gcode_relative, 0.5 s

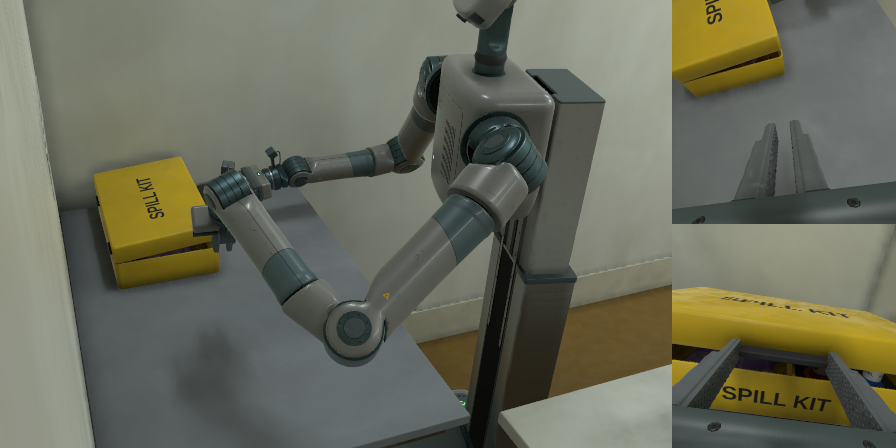R 662 -363 110, 96 26 -14, 26 -97 0, 100. L 609 71 219, 8 -61 -79, -99 -13 0, 16. Base. Camera 562 1430 1045, -12 -86 -49, -99 12 4

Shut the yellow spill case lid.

T1 G91 G1 X-2.2 Y-0.6 Z-12.9 A0.4 B-1.6 C-0.1 S89.7
